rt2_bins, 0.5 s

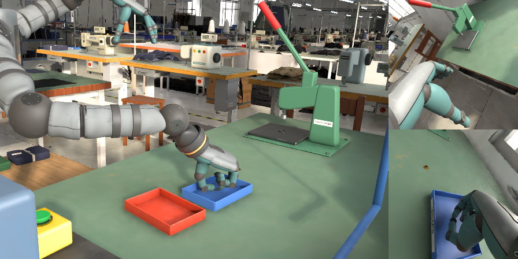R 538 -404 7, 8 9 -99, 100 0 8, 2, tips 17 33 106, 18 58 108, 6 44 70, -10 41 63, -21 40 56. L 446 69 316, 0 0 -100, -100 0 0, 96, tips 15 12 123, 21 -106 124, 4 -106 125, -13 -107 122, -28 -104 102. Camera 202 -1131 380, 34 90 -27, 94 -34 4

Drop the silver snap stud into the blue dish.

0 128 128 128 128 128 128 227 128 122 129 127 137 129 128 128 128 128 128 129 128 128 128 128 128 128 128 128 128 0 128 128 128 128 128 128 128 128 128 128 128 128 128 128 128
